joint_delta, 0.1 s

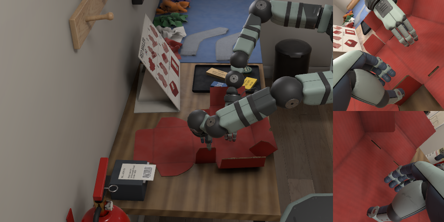R joints 98 20 53 94 19 -8 -92, 478 8 34, 0 -1 -100, 19 98 -1, 50, tips 13 8 105, 17 70 105, 3 70 105, -10 71 102. L joints 99 14 13 45 -47 -61 -59, 575 144 95, -13 -2 -99, 2 100 -3, 24, tips 13 -21 104, 17 -58 105, 3 -58 105, -10 -58 103. Torso joints 715. Base. Camera 634 1405 1105, 5 -82 -57, -100 -3 -5

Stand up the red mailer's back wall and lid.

R500499500498499499499501t500500500i500500500m500500500r500500500 L499499500500501501500501t500500500i500500500m500500500r500500500 B500500500
